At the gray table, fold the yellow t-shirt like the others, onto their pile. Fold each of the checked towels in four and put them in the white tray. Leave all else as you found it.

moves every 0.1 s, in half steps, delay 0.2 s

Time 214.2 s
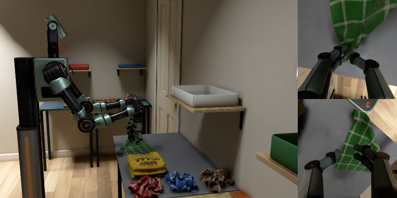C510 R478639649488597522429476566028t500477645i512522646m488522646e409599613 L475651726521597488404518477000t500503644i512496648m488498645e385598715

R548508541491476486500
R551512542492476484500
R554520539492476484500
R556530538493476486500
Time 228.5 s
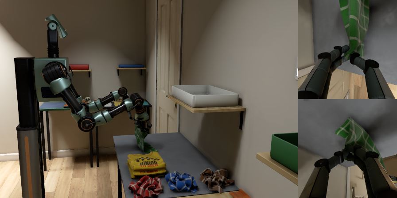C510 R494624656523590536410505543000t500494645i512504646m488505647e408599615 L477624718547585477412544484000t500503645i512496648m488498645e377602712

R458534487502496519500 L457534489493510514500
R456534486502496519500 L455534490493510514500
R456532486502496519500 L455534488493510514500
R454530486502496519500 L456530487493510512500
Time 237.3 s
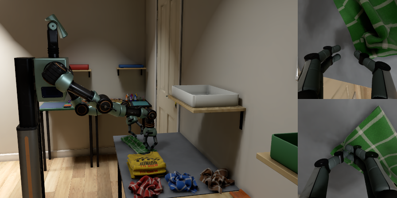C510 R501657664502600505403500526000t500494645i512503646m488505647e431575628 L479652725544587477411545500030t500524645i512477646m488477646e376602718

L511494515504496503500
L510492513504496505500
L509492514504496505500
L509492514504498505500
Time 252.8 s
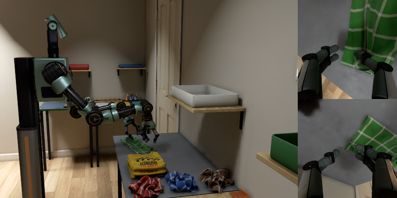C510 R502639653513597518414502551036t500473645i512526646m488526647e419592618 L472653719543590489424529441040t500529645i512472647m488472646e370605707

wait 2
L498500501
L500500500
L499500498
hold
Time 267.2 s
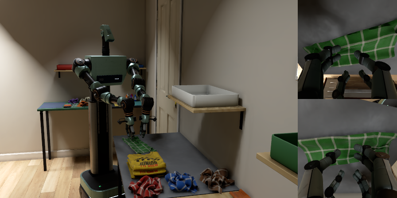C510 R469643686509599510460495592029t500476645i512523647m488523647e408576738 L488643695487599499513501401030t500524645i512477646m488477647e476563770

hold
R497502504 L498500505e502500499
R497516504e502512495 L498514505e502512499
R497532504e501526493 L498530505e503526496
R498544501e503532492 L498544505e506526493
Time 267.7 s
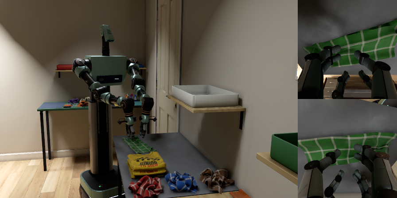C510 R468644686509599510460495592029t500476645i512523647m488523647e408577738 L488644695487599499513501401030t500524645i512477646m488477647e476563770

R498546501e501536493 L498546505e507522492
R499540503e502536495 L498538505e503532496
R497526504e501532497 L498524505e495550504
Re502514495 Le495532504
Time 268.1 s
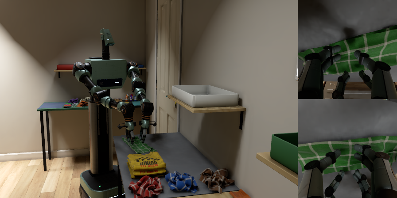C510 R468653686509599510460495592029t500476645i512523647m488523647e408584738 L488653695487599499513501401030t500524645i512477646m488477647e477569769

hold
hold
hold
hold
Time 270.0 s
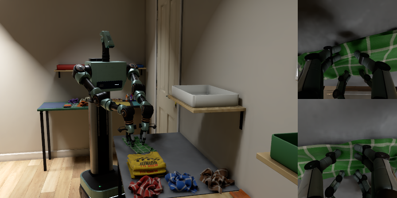C510 R469657686509599510459495591029t500477645i512523647m488523647e409588737 L488657695487599499513501401030t500524645i512478646m488477647e477574769

Li500498501
hold
Rt500498501
Li500497502
Rt500504501i500495500m500495500 Lt500495500i500503501m500505500
hold
Rt500505500i500494500m500495500 Lt500495500i500504500m500506500
Rt500505500i500494500m500495500 L498506505500500500500t500495500i500504500m500506500
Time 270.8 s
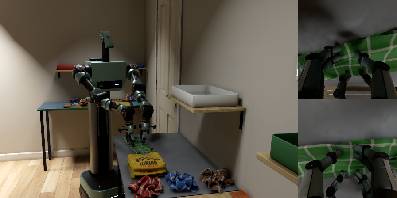C510 R469657686509599509459495591025t500479646i512521647m488521647e408588737 L488657696487599499513501401026t500522645i512479646m488479647e477574769

Rt500505500i500494500m500495500 Lt500495500i500504500m500506500
Rt500505500i500494500m500495500 Lt500495500m500506500
Rt500505500i500494500m500495500 L497504504t500495500i500503501m500506500
Rt500505500i500494500m500495500 Lt500495500i500503501m500506500
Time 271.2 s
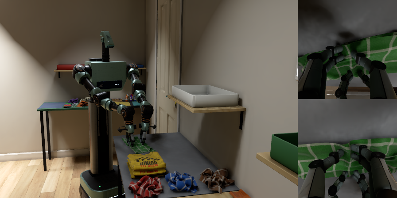C510 R469657686509599509459495591013t500484645i512515647m488515647e409588737 L488657696487599500513501401014t500516645i512483646m488486647e477573769

Rt500505500i500494500m500494500 Lt500495500i500503501m500506500
Rt500505500i500494500m500494500 Lt500495500i500503501m500506500
Rt500503500i500494500m500493500 Lt500495500i500503501m500506500
Rt500501499i500493499m500492499 Lt500495500i500504501m500507499
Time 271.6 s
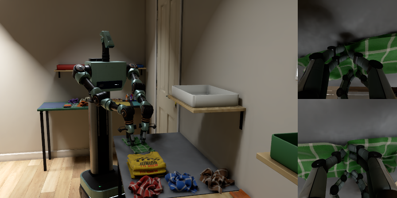C510 R469657686509599510459495591004t500489646i512509647m488511648e409587737 L488657696487599500513501401004t500510646i512486646m488493647e477572769

Rt500500499i500498499m500492499 L498504505t500494500i500504501
Rt500507497i500495498m500494497 Lt500493499i500504500
R498504501t500517493i500489495m500488494 Lt500498498i500505500m500504498
Rt500525487i500482491m500482490 L498504505t500499498i500505500m500504498
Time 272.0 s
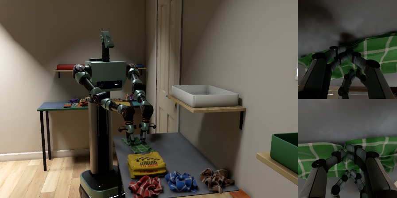C510 R469657686509599510459495591000t500488646i512506647m488505648e409587737 L488657696487599499513501401000t500507647i512490647m488495648e477572769

Rt500526486i500480490m500480489 Li500505500
Rt500524486 Li500505500
R496504502 Li500504500
Li500504500
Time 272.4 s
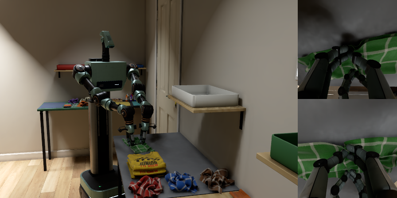C510 R469657686509599510459494591000t500493645i512505647m488505647e409587737 L488657695487599499513501401000t500508646i512495646m488496648e477574769

L498506505t500494498i500502499m500506498
Lt500484492i500509495m500513493
R496506502 Lt500476486i500515491m500520489
Lt500474484i500517491m500522488
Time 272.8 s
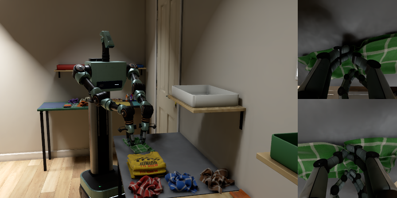C510 R469657686509599510459495591000t500493645i512505647m488505647e409587737 L488657695487599499513501401000t500508646i512497646m488496648e477573769

Li500513493
R496504502
hold
L497504508
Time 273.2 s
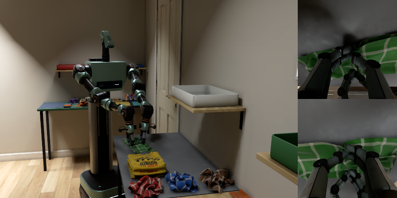C510 R469657686509599510459495591000t500493645i512505647m488505647e409587737 L488657695487599499513501401000t500507645i512502643m488496647e477572768

Lt500476485
L498504510
hold
R496506502
L498506510
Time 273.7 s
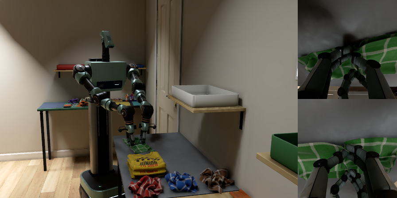C510 R469657686509599510459494591000t500493645i512505647m488505647e409587737 L488657695487599499513501401000t500507645i512502643m488497647e477572768

R496504502
hold
hold
hold
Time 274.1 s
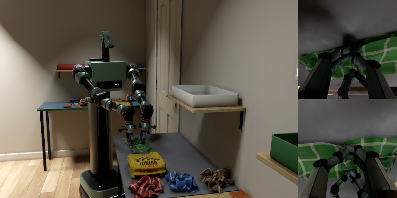C510 R469657686509599510459495591000t500493645i512505647m488505647e409587737 L488657695487599499513501401000t500507645i512502643m488497647e477573769

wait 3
R496500502 L498500510e509466487
R496486502e500478496 L498486510e508452489
R498468501e500462496 L498468510e505450496
R498452501e500452496 L497452508e500456500
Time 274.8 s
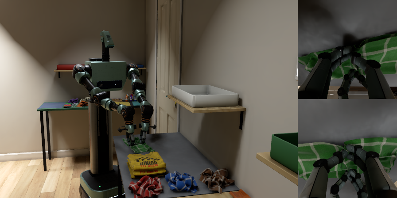C510 R469657686509599510459494591000t500493645i512505647m488505647e409587737 L488657696487599499513501401000t500505645i512504642m488496647e477571768

R497452504e502448495 L495450509e500456500
R497460504e501456493 L495458509e501466502
R497480504 L497480508
hold
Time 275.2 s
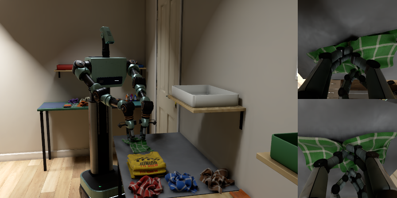C510 R469648686509599510459494591000t500493645i512505647m488505647e409579737 L488649695487599500513501401000t500505644i512504642m488496647e478561768

hold
hold
hold
L497494508
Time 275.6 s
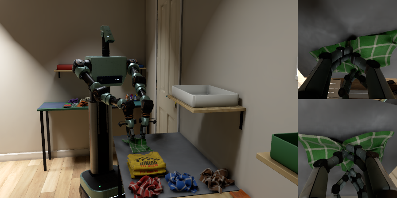C510 R469647686508599510459494591000t500493645i512505647m488505647e409577737 L488648695487599500513501401000t500505644i512504642m488496647e478558768

Le500504500
hold
hold
hold
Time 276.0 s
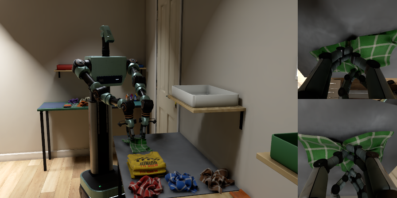C510 R469647686509599510459494591000t500493645i512505647m488505647e409577737 L488647696487599500513501401000t500505644i512504642m488496647e478558767

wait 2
R497492504 L497490508
R497482504e502480495 L499480507e500488500
R497470504e501464493 L498466505e498486505
R496458502e501450493 L497460508e498476505
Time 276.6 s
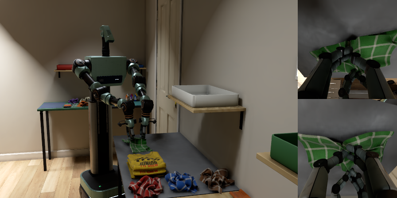C510 R469647686509599510459494591000t500493645i512505647m488505647e408577737 L488647696487599500513502401000t500505644i512504642m488496647e478557767

R497450504e502450495 L497448508e502450499
R497442504e500450496 L497440508e506430493
R497442504e501450497 L497438508e508416489
R497444504e502448495 L499442507e506424493
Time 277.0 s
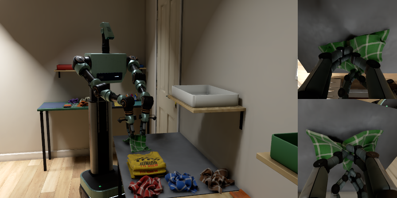C510 R469639686509599510459494591000t500493645i512505647m488505647e408569737 L488640695487599500513501401000t500505644i512504642m488496647e478550767

R499450503e501446493 L499448507e500454500
R499452503e501446493 L497452508e501462502
R497452504e501448493 L497452508e499464503
R496448502e502448495 L498446505e501458502
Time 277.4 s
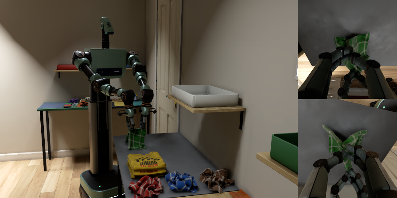C510 R469628686509599510459494591000t500493645i512505647m488505647e408560737 L488628695487599500513501401000t500505644i512504642m488496647e479535766

R497450504e501448493 L497448508e500454500
R497452504e501446493 L499448507e501460502
R497452504e501446493 L496452511e501458502
R497450504e501448493 L498452510e501458502
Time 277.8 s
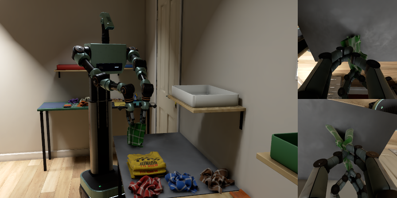C510 R469618686509599510459494591000t500493645i512505647m488505647e408550737 L488618695487599499513501401000t500505644i512504642m488496647e479525766

R498450501e501446493 L497452508e501460502
R497452504e501446493 L497452508e498470505
R497454504e501448493 L496454511e498472505
R497452504e501446493 L498448505e498474505
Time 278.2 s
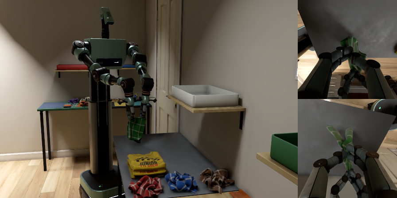C510 R469608686509599510459494591000t500493645i512505647m488505647e408540737 L488608695487599499513501401000t500505644i512504642m488496647e479515766

R497456504e502444490 L498454505e494488510
R497466504e502450490 L498466505e493500512
R496480502e502466490 L497476508e497500508
R496490502e501484493 Le501498502
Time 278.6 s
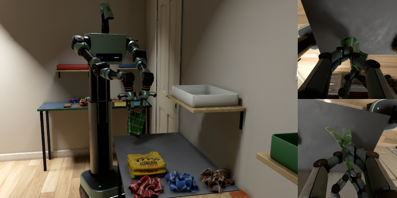C510 R469599686509599510459494591000t500493645i512505647m488505647e408530737 L488600695487599500513502401000t500505644i512504642m488496647e478509767

Re501492493
R499496503 Le501500497
hold
hold
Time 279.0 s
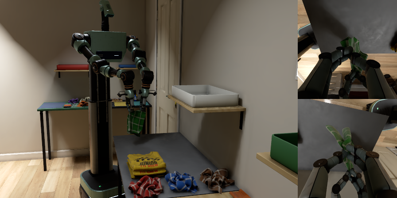C510 R469597686509599510459494591000t500493645i512505647m488505647e408527737 L488598696487599500513502401000t500505644i512504642m488496647e478507767

hold
hold
hold
hold
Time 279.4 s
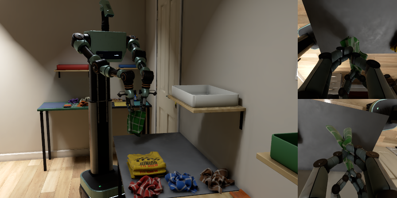C510 R469597686509599510459494591000t500493645i512505647m488505647e408526737 L488597695487599500513501401000t500505644i512504642m488496647e478508768

hold
hold
hold
hold
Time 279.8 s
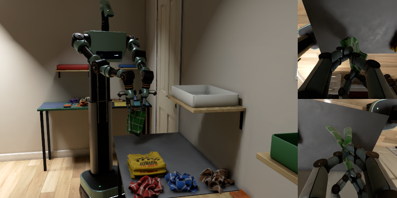C510 R469597686509599510459494591000t500493645i512505647m488505647e408526737 L488597695487599500513501401000t500505644i512504642m488496647e478508768

hold
hold
hold
hold
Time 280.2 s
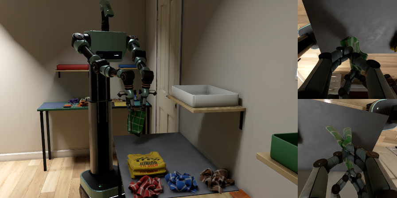C510 R469597686509599510459494591000t500493645i512505647m488505647e408526737 L488597695487599500513501401000t500505644i512504642m488496647e478508768

hold
hold
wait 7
R496486500499500498500 L498486501498500501500e489540514
R494476496497502495500 L498476501495500503500e480576527
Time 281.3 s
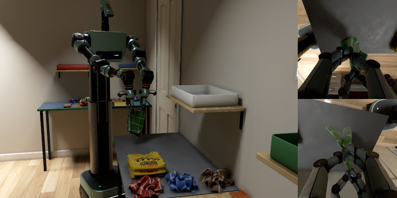C510 R469597686509599510459494591000t500493645i512505647m488505647e408526737 L488597695487599500513501401000t500505644i512504642m488496647e478508768

R494474496499502494500 L495472504492500502500e478572528
R494472496499500494500 L495470504494500501500
R494472496497500495500 L497470499494500501500
R494474496497502495500 L499470498492500502500
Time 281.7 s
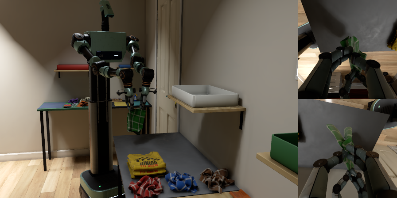C510 R469593685512599509460496592000t500493645i512505647m488505647e407529738 L488593695486599496513498401000t500505644i512504642m488496647e474520772

R496462491497502493500 L500460496490500502500
R498440486494502487500 L500440491486500502500
R499424483493502486500 L503422488482500500500
R501420484493502486500 L505418487482500500500
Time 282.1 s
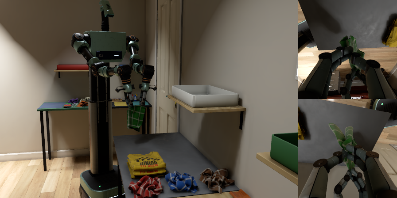C510 R468586683517598507461501592000t500493645i512505647m488505647e406531739 L487586693484598490513492401000t500505644i512504642m488496647e472525775

R505416482490502485500 L507416486482498500500
R508418481491502486500 L511418486484498499500
R509418482491502486500 L512420488484498499500
R510418484491500486500 L512418488483498497500
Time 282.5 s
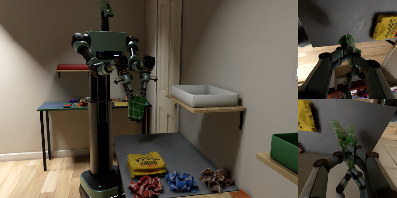C510 R469570679528596500463510592000t500493645i512505647m488505647e405533740 L489570689484596477514479403000t500505644i512504642m488496647e470527776

R508420489490500489500 L509420491486498498500
R506414490490502489500 L506414495486500498500
R504414494490502489500 L505414496486500498500
R502416495492502488500 L505414496485498496500
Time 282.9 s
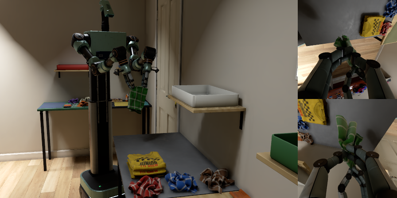C510 R472553675536593494464520591000t500493645i512505647m488505647e406530738 L491553686486593467515469406000t500505644i512504642m488496647e470526776

R502416495492502488500 L504418498486498498500
R500416496491502491500 L504416498486498498500
R501418497491500491500 L502418499488500497500
R500418500491500491500 L500418500489500496500
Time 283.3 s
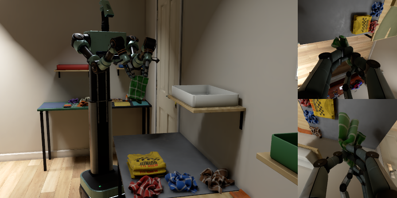C510 R473536673543589488468528590000t500493645i512505647m488505647e407526735 L492536685488589457515459410000t500505644i512504642m488496647e471523774

R498434501494502492500 L501434502492500497500
R499466503496502497500 L499466503496498500500
hold
R499498503500500500500
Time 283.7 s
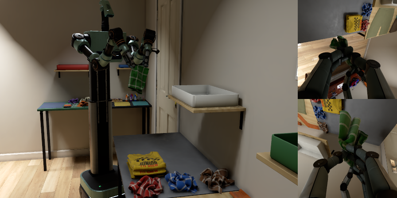C510 R473521672548586483470534589000t500493645i512505647m488505647e409522733 L492521684490586451514452413000t500505644i512504642m488496647e472519771

hold
hold
hold
hold
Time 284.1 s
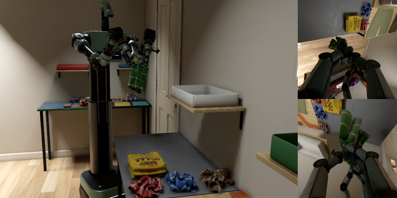C510 R473521672548586483470534589000t500493645i512505647m488505647e409521733 L493521684490586450515452414000t500505644i512504642m488496647e472518771

hold
hold
hold
hold
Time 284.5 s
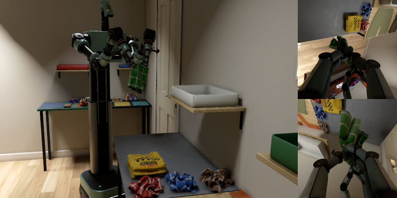C510 R473521673548586483470534589000t500493645i512505647m488505647e409521733 L492521684490586450515452414000t500505644i512504642m488496647e472518771

hold
hold
hold
hold
